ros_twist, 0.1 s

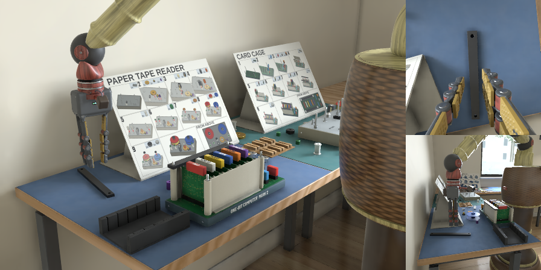R 727 361 83, 0 0 -100, 31 95 0, 30. Base. Camera -224 1118 538, 59 -74 -32, -79 -62 -1

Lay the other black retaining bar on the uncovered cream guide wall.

twist: {linear: {x: -0.003, y: 0.007, z: -0.127}, angular: {x: -0.03, y: 0.04, z: -0.01}}
gripper: {position: 0.030}
cmd_vel: {linear: {x: 0.000, y: 0.000}, angular: {z: 0.00}}
